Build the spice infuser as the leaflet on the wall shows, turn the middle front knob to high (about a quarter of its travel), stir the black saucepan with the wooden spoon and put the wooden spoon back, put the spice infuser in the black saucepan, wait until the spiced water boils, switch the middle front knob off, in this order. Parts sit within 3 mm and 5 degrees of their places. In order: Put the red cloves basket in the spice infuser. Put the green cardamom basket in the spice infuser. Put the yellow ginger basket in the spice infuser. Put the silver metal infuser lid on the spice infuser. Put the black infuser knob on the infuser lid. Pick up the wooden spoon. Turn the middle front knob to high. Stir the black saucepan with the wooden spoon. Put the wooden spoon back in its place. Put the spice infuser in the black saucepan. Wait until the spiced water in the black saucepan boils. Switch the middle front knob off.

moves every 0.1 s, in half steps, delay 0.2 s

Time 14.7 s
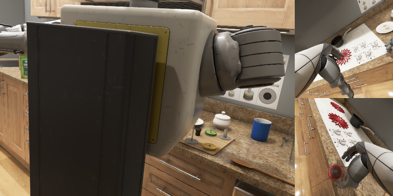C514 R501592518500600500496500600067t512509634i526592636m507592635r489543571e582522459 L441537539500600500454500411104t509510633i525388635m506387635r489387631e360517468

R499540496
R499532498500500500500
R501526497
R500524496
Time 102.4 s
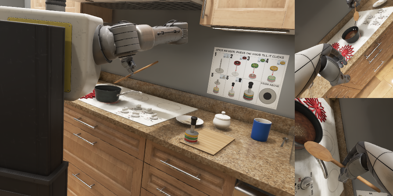C514 R477554610559580511493491599000t518539622i519561624m507549568r489547560e526490545 L347554598500600500418500442032t515473634i525425635m507425635r488425632e272492516

R442488561501480470500t497506498
R444486560501478470500t497506498
R446488559501478470500t497506498
R450490555502480471500t497506498e419494523
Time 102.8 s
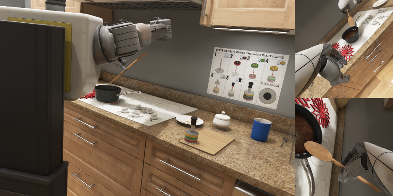C514 R465551624574564520477496597000t518539622i519561624m507549568r489547560e508488554 L347554598500600500418500442032t515473634i525425635m507425635r488425632e272492516

R461490545503484480500t497506498e428482514
R475492529501488487500t497506498
R490494512502494493500t497506498
Rt497506498
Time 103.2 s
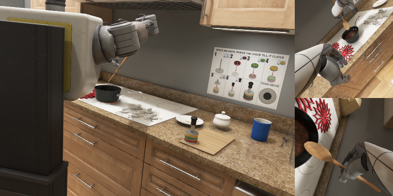C514 R456549634581551529466500594000t518539622i519561624m507549568r489547560e493485557 L347554598500600500418500442032t515473634i525425635m507425635r488425632e272492516

Rt497506498
Rt497506498
Rt497506498
Rt497506498
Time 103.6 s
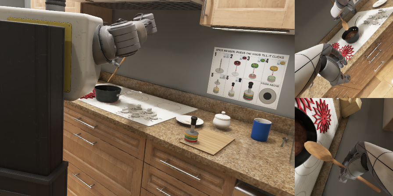C514 R456549635581550530466500594000t518539622i519561624m507549568r489547560e493485557 L347554598500600500418500442032t515473634i525425635m507425635r488425632e272492516

R499512496t497506498
R495536498t497506498
R493558498t497506498e469522508
R495568498t497506498e467526508
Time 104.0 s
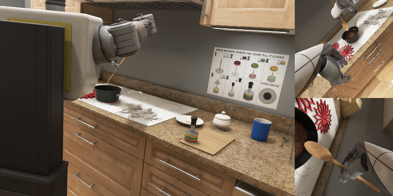C514 R455553635581550530466500594000t518539622i519561624m507549568r489547560e491487558 L347554598500600500418500442032t515473634i525425635m507425635r488425632e272492516

R499562496t497506498
R500550496t497506498
R495544493t497506498
R486544490t497506498
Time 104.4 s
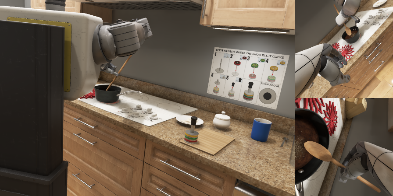C514 R454566635582550530466500594000t518539622i519561624m507549568r489547560e487493560 L347554598500600500418500442032t515473634i525425635m507425635r488425632e272491516

R483538479t497506498
R493526464t497506498
R512514459t497506498
R538504466t497506498
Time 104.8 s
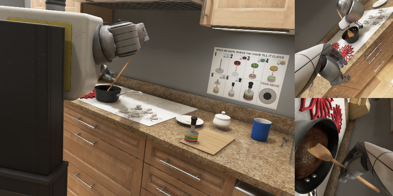C514 R451575631581550530466500594000t518539622i519561624m507549568r489547560e484498560 L347554598500600500418500442032t515473634i525425635m507425635r488425632e272491516

R552498491499500503500t497506498
R552498519t497506498
R537500541t497506498e518514497
R518498553t497506498
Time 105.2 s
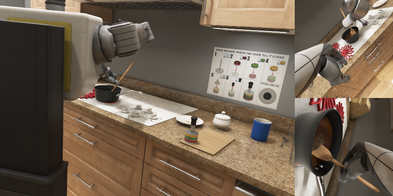C514 R460575629581551530465500594000t518539622i519561624m507549568r489547560e491496559 L347554598500600500418500442032t515473634i525425635m507425635r488425632e272492516

R495496553t497506498
R474496549t497506498e445510508
R455496532t497506498e430504507
R444494515t497506498e436510505
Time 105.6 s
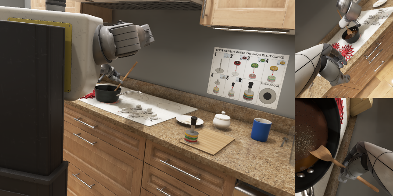C514 R460576641581551529466501594000t518539622i519561623m507549568r489547560e487499560 L347554598500600500418500442032t515473634i525425635m507425635r488425632e272492516

R443496490t498506498
R450498470t498506498
R465496453t498506498
R484496442t498506498
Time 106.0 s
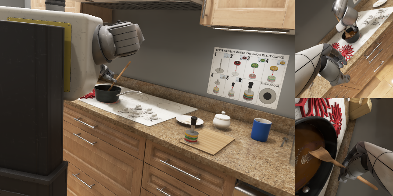C514 R448575641581551530466500594000t518539622i519560623m507549568r489547560e477499561 L347554598500600500418500442032t515473634i525425635m507425635r488425632e272492516

R508496441t498506498
R529498446t498506498i501495498
R547500461t498506498
R559500480t498506498
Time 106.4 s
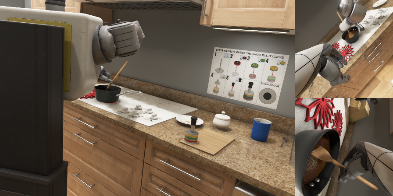C514 R448575629581551531465499594000t518539622i519560623m507549568r489547560e480495560 L347554598500600500418500442032t515473634i525425635m507425635r488425632e272492516

R559498503t498506498
R554498524t498506498
R539498541t498506498e517516500
R520498552t498506498e499522503
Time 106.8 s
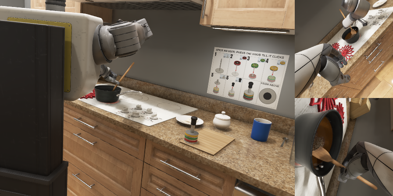C514 R460575630581551530465500594000t518539622i519561623m507549568r489547560e488493559 L347554598500600500418500442032t515473634i525425635m507425635r488425632e272492516

R497498553t498506498e479528506
R474496549t498506498
R455496534t498506498
R444496515t498506498
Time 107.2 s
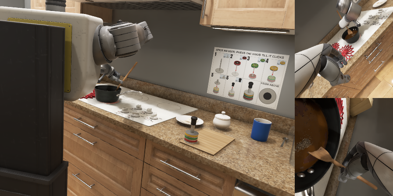C514 R460576641581551529466500594000t518539622i519561623m507549568r489547560e485497560 L347554598500600500418500442032t515473634i525425635m507425635r488425632e272492516

R443498490t498506498
R449496468t498506498
R466496468t498506498
Rt498506498
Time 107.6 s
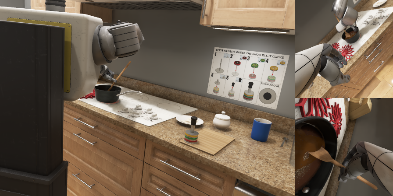C514 R448575641581551530466500594000t518539622i519561624m507549568r489547560e476499561 L347554598500600500418500442032t515473634i525425635m507425635r488425632e272492516

Rt498506498
Rt498506498
Rt498506497
Rt498506497
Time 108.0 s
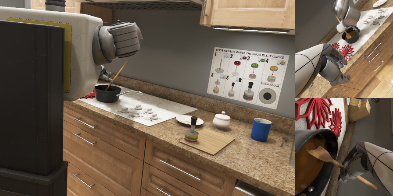C514 R446575639581551530465500594000t518539622i519561624m507549568r489547560e475499561 L347554598500600500418500442032t515473634i525425635m507425635r488425632e272492516

Rt498506498
Rt498506498
R501498491t498506498
R501498468t498506498
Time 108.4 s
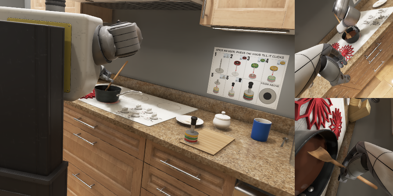C514 R446575639581551530465500594000t518539622i519561623m507549568r489547560e475499561 L347554598500600500418500442032t515473634i525425635m507425635r488425632e272492516

R503498447t498506498
R519498443t498506498
R537498452t498506498
R553498471t498506498e546494497
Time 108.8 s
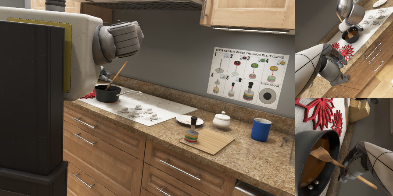C514 R447575630581551531465500594000t518539622i519561624m507549568r489547560e478495560 L347554598500600500418500442032t515473634i525425635m507425635r488425632e272492516

R560498490t498506497
R559500514t498506497
R547500533t498506498
R529498547t498506498
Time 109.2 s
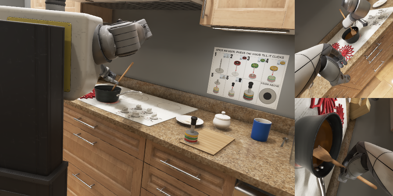C514 R459575629581551530465500594000t518539622i519561623m507549568r489547560e488493559 L347554598500600500418500442032t515473634i525425635m507425635r488425632e272492516

R507496553t498506498
R485496551t498506498
R464496541t498506498
R449496524t498506498
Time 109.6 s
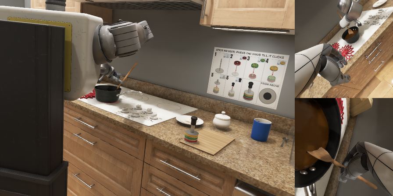C514 R461576640581551529466500594000t518539622i519561623m507549568r489547560e486496560 L347554598500600500418500442032t515473634i525425635m507425635r488425632e272491516

R443496502t498506498
R445496480t498506498
R455496461502500499500t498506497
R476498447t498506497
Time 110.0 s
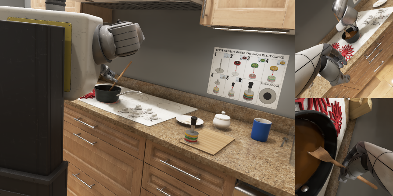C514 R449575642581551529466500594000t518539622i519561623m507549568r489547560e476499561 L347554598500600500418500442032t515473634i525425635m507425635r488425632e272491516

R496498439t498506498e510490498
R519498443t498506498e529488497
R540498453t498506498e538490498
R553498471t498507498
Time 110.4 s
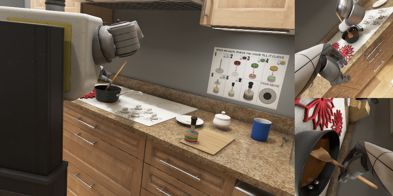C514 R447575630581550530465499594000t518539622i519561623m507549568r489547560e478496560 L347554598500600500418500442032t515473634i525425635m507425635r488425632e272492516

R558500491t498507498
R556498513t498506498
R547498533t498506497
R529498549t498506497
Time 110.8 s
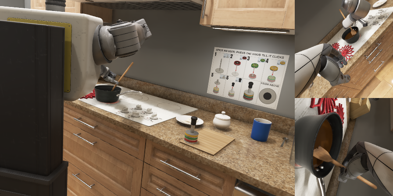C514 R458575628581550530465500594000t518539622i519561624m507549568r489547560e487493559 L347554598500600500418500442032t515473634i525425635m507425635r488425632e272492516

R507496553t498506498
R479492540t498506498
R461484521t498506498
R456470497t498506498
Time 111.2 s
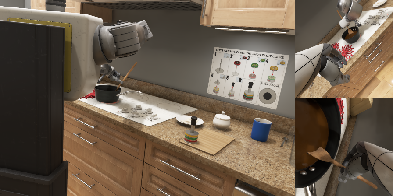C514 R460575639582550529466500594000t518539622i519561624m507549568r489547560e485495560 L347554598500600500418500442032t515473634i525425635m507425635r488425632e272492516

R467454481t498506498
R486440473t498506497
R501432474t498506497e517460494
R507428485t498506498
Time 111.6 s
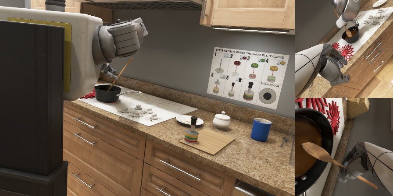C514 R453566637581550530466500594000t518539622i519561624m507549568r489547560e482490559 L347554598500600500418500442032t515473634i525425635m507425635r488425632e272492516

R508432493t498506498
R505444496t498506498
R503460497t498507498
R503480497t498507498
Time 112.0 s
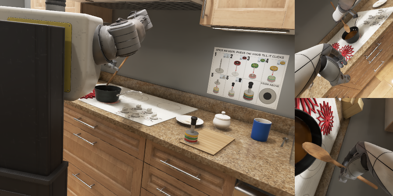C514 R454553635581550530465500594000t518539622i519561624m507549568r489547560e486481557 L347554598500600500418500442032t515473634i525425635m507425635r488425632e272492516

Rt498506498
Rt498506497
R501498497t498506497
R504494494501500502500t498506497
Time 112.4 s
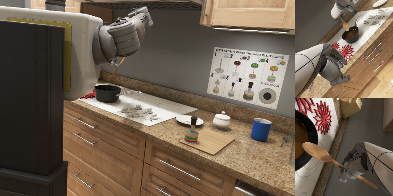C514 R454550635581550530466500594000t518539622i519561624m507549568r489547560e486479557 L347554598500600500418500442032t515473634i525425635m507425635r488425632e272492516

R517480483498500507500t498506498
R533468468495502515500t498506498
R556476451492504524500t498506498
R575492439492506531500t498506498
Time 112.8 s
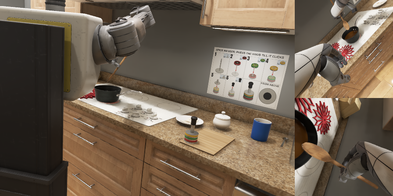C514 R457547632579555529466499594000t518539622i519561624m507549568r489547560e492475555 L347554598500600500418500442032t515473634i525425635m507425635r488425632e272492516

R584506434491506533500t498506498
R583514432488506535500t498506498
R581518431488506537500t498507497
R581520431490506536500t498507497
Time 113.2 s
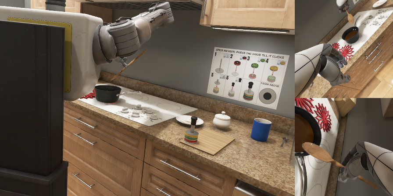C514 R472548619564573522469498595000t518539622i519561624m507549568r489547560e517472546 L347554598500600500418500442032t515473634i525425635m507425635r488425632e272492516

R582520430489506534500t498506498
R582520430488506535500t498506498
R582522430488506537500t498506498
R583522432488506537500t498506497
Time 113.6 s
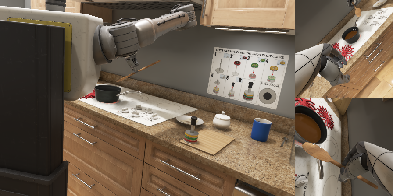C514 R488553604544589514474497596000t518539622i519561624m507549568r489547560e541474529 L347554598500600500418500442032t515473634i525425635m507425635r488425632e272492516

R583522432488506537500t498506497
R583522432490506536500t498506498
R581522433489506534500t498506498
R575522437491506531500t498507498
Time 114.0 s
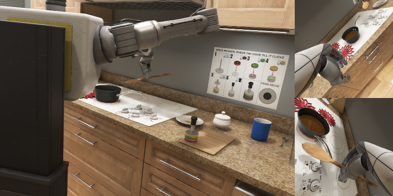C514 R504559590520598506478498598000t518539621i519561624m507549568r489547560e560479505 L347554598500600500418500442032t515473634i525425635m507425635r488425632e272492516

R559518452493504526500t498507498
R541512467495502519500t498506498
R521506483497502510500t498506497
Rt498506497
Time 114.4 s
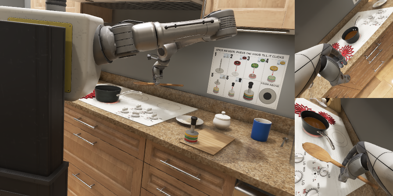C514 R516562579502600501481500598000t518539622i519561624m507549568r489547560e567482487 L347554598500600500418500442032t515473634i525425635m507425635r488425632e272492516

Rt498506497
Rt498506498
Rt498506498
Rt498506498
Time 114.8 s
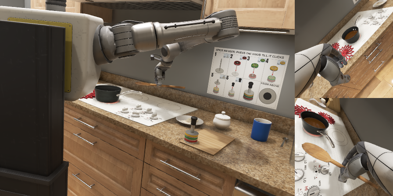C514 R517563579500600500482500598000t518539622i519561624m507549568r489547560e567482486 L347554598500600500418500442032t515473634i525425635m507425635r488425632e272492516

Rt498507498 B500499497
Rt498507498 B501497490
R501498497t498506497 B501493479
Rt498506497 B502489468
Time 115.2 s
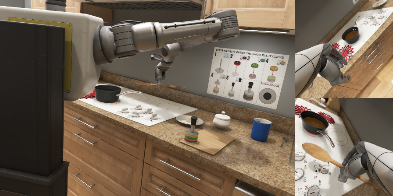C514 R519563577501600500483500599000t518539622i519561624m507549568r489547560e568482484 L349554599500600500417500444032t515473634i525425635m507425635r488425632e273492518

R507500495501500502500t498506497 B502486458
Rt498506498 B502483449
Rt498506498 B503480442
Rt498506498 B503478435
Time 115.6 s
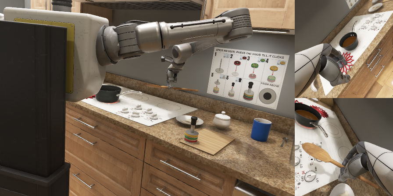C514 R539563563500600500495500600000t518539622i519561624m507549568r489547560e577482465 L374554606500600500411500454032t515473634i525425635m507425635r488425632e288492534

Rt498506498 B503477428
Rt498506498 B503475423
Rt498506497 B503474421
Rt498507497 B503473420
